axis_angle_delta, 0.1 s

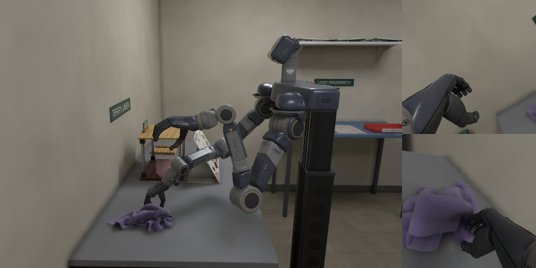R 613 6 817, 4 1 -100, 97 22 4, 23, tips 14 26 124, 21 65 125, 4 63 125, -13 63 122, -28 65 109. L 521 271 1222, 57 -1 -82, -82 0 -57, 47, tips 15 -15 125, 21 -77 125, 4 -78 125, -12 -78 122, -28 -80 109. Base. Camera 376 1294 1508, 2 -97 -24, -100 -2 0

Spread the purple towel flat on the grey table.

right position: 0.0 -0.1 -0.4; rotation: -0.78 0.16 -0.60 0.1; gripper: 1.5; thumb: 0.1 0.5 0.0; index: 0.0 -0.4 0.0; middle: 0.0 -0.5 0.0; ring: 0.0 -0.5 0.0; little: 0.0 -0.5 0.0
left position: 0.1 0.0 0.0; gripper: 4.7; thumb: 0.0 0.0 0.0; index: 0.0 0.0 0.0; middle: 0.0 0.0 0.0; ring: 0.0 0.0 0.0; little: 0.0 0.0 0.0
base: 0.0 0.0 0.0
